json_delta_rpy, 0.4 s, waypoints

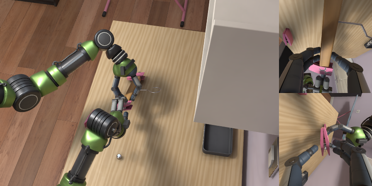R 623 -21 158, 70 54 -47, 18 50 85, 38, tips 0 -28 146, 12 27 146, -12 27 146. L 675 23 129, -33 -48 -81, 68 -72 15, 22, tips 0 20 145, 12 -19 146, -12 -19 146. Base. Camera 206 -619 1308, 36 44 -82, 76 -65 -1

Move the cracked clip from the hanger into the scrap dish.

{"right": {"position": {"x": 3.3, "y": 2.5, "z": -2.1}, "rotation": {"roll": -0.1, "pitch": -0.1, "yaw": 0.1}, "grip": 0.16, "thumb": {"thumb_x": 0.0, "thumb_y": 10.5, "thumb_z": 0.0}, "index": {"index_x": 0.0, "index_y": -9.5, "index_z": 0.0}, "middle": {"middle_x": 0.0, "middle_y": -9.5, "middle_z": 0.0}}, "left": {"position": {"x": -0.2, "y": 0.0, "z": 0.4}, "grip": 0.06, "thumb": {"thumb_x": 0.0, "thumb_y": -20.7, "thumb_z": -8.7}, "index": {"index_x": 0.0, "index_y": 19.9, "index_z": -8.5}, "middle": {"middle_x": 0.0, "middle_y": 17.0, "middle_z": -6.9}}, "base": {"forward": 0.0, "left": 0.3, "turn_left": 0.0}}
